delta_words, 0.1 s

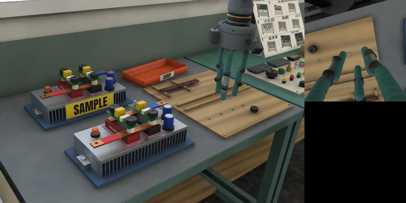R 238 391 865, 0 100 -1, -39 -1 -92, 41. Camera 494, 3 45 89, 100 -6 0

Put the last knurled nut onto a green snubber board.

R right 45 down 14 away 24 tipaway 0
